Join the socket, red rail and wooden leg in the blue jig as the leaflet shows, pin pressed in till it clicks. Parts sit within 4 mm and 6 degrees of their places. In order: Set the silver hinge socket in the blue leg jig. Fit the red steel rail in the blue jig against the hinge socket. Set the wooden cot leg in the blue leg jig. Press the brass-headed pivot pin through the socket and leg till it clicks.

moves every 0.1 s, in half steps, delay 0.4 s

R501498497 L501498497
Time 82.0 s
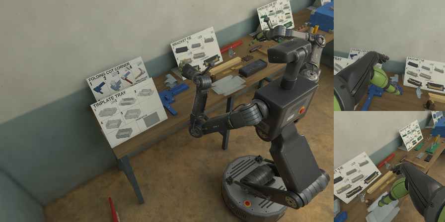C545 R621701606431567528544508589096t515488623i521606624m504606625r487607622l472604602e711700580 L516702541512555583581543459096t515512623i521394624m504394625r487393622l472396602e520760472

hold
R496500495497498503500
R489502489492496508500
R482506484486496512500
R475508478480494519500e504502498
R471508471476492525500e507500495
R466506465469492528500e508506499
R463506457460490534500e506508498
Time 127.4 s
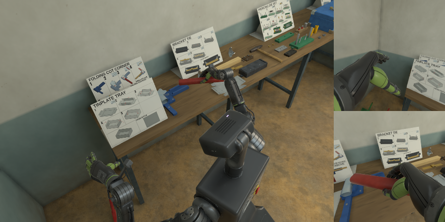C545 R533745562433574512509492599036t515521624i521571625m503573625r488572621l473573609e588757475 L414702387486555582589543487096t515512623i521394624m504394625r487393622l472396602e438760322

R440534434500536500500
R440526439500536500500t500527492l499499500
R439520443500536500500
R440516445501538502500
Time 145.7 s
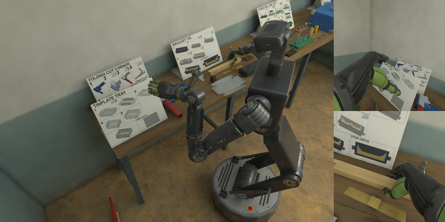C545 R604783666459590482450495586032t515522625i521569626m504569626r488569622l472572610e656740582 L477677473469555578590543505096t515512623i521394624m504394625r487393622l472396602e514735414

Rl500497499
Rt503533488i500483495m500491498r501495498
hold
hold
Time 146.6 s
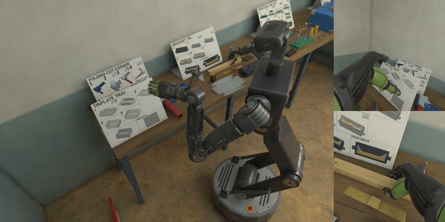C545 R604783666460590482450495586029t516524624i521568625m504568625r488568622l472568609e656740582 L477677473470555578590543505096t515512623i521394624m504394625r487393622l472396602e514735414

R519426499492494512500
R517418489493494509500
R503416475496496506500t500533488i499482494l500498500
R471426458
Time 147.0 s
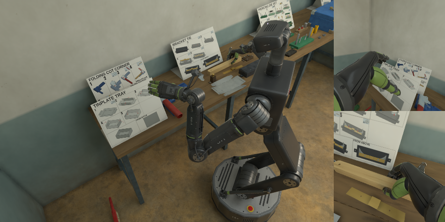C545 R604779666456588479448495585029t516524624i521568625m503568625r487567621l473567609e656739582 L477677473470555578590543505096t515512623i521394624m504394625r487393622l472396602e514735414

R443438446
R423452441
R414460440
R410468440
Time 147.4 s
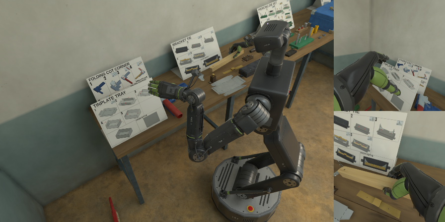C545 R606762663453584475446495584029t516524624i520569625m503568625r487567621l473566609e660735584 L477677473469555578590543505096t515512623i521394624m504394625r487393622l472396602e514735414

R408474441
R408478441501498502500
R408482441
R406486442
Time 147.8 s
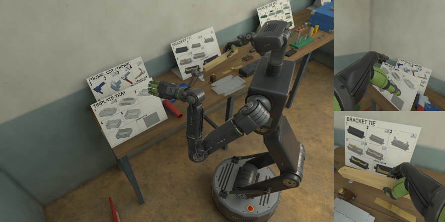C545 R589754651453585475446495584029t516524624i520569625m503568625r487567621l472566609e661738581 L477677473469555578590543505096t515512623i521394624m504394625r487393622l472396602e514735414

R404490442
R407496444
R407502444
R407508444
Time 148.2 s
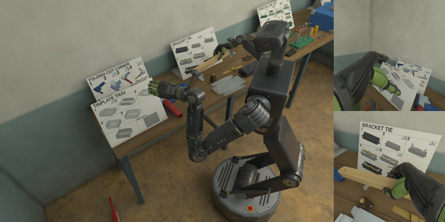C545 R569750639454585475445495584029t516524624i520569625m503568625r487567621l472566609e657739582 L477677473469555578590543505096t515512623i521394624m504394625r487393622l472396602e514735414

R408516445
R413528448t500532488m501491497l499498500
R419542452
R434556461
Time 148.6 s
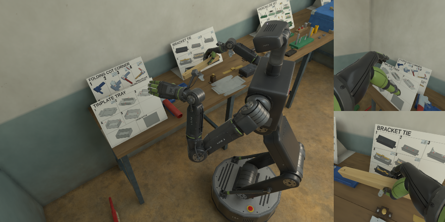C545 R548751627454585475445495584029t516524624i520569625m503568625r487567621l472566609e648741584 L477677473469555578590543505096t515512623i521394624m504394625r487393622l472396602e514735414

R451562471
R473552483
R490534491
R498514496
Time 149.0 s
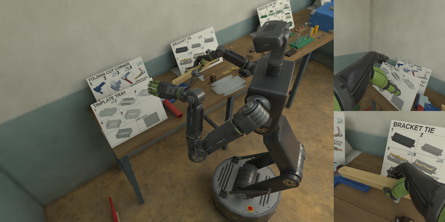C545 R529759617454585475445495583029t515524624i520568625m504568625r487567621l472566609e634747582 L477677473469555578590543505096t515512623i521394624m504394625r487393622l472396602e514735414

R501502497
hold
hold
Rt499532488l501498499
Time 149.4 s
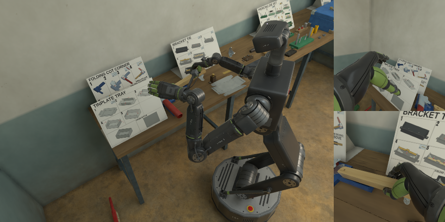C545 R524769613454585475445495583029t515524624i520568625m504568625r487567621l472566609e629751578 L477677473470555578590543505096t515512623i521394624m504394625r487393622l472396602e514735414

hold
hold
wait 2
R504496498
hold
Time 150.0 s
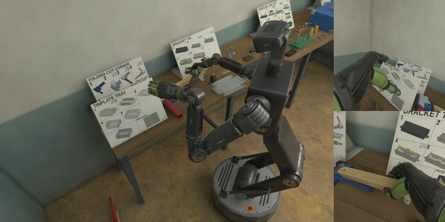C545 R524770613453585475445495583029t515524624i520568625m504568625r487567621l472566609e629752577 L477677473470555578590543505096t515512623i521394624m504394625r487393622l472396602e514735414

R503496501500498500500
R502496499
hold
R501496497499500503500
R501498497498500505500
R499502498495498509500
R495506498494496511500
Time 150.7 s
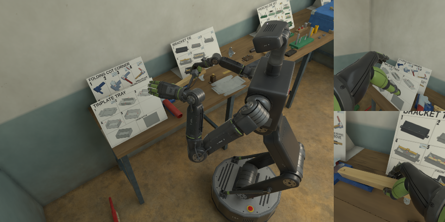C545 R524770614454585475445495583029t515524624i520568625m504568625r487567621l472566609e629751578 L477677473470555578590543505096t515512623i521394624m504394625r487393622l472396602e514735414

R492512497495496513500
R493520494496498510500
R495522493
R496516495
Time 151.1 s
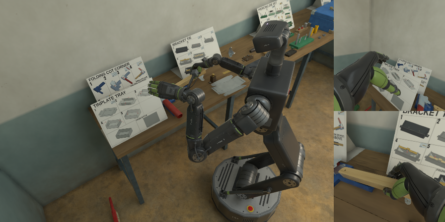C545 R523770613451583473444494583029t515524624i520568625m504568625r487567621l472566609e629752577 L477677473470555578590543505096t515512623i521394624m504394625r487393622l472396602e514735414

R498508494
R500502496
hold
hold
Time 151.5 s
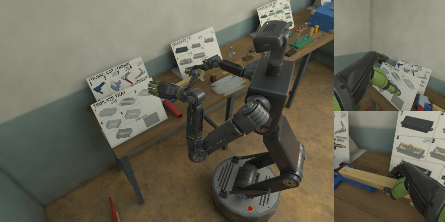C545 R521775613447579470443493582029t515524624i520568625m504568625r487567621l472566609e629754575 L477677473470555578590543505096t515512623i521394624m504394625r487393622l472396602e514735414

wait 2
R498498496
R495500493
R490500491
R486502488
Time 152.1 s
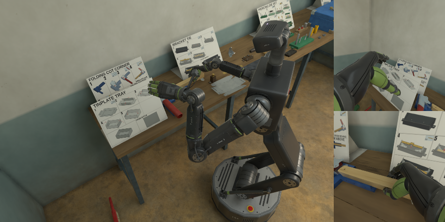C545 R521776612446579470444493582029t515524624i520568625m504568625r487567621l472566609e629754574 L477677473470555578590543505096t515512623i521394624m504394625r487393622l472396602e514735414

R483502485
R480500482
R477498481
R474498480
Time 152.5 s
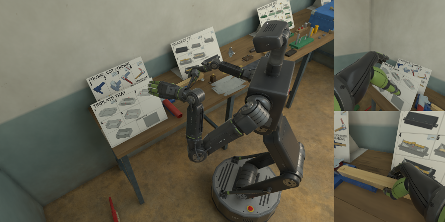C545 R519777611447579470444493582029t515524624i520568625m504568625r487567622l472566609e628754574 L477677473470555578590543505096t515512623i521394624m504394625r487393622l472396602e514735414

R477496481
R482496484
R489496489
R495496493
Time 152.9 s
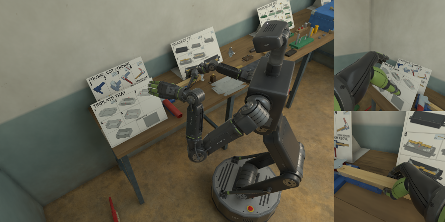C545 R514778608446579470444493582029t514524624i520568625m504568625r487567622l472566609e624756572 L477677473470555578590543505096t515512623i521394624m504394625r487393622l472396602e514735414

R498496496
hold
hold
hold
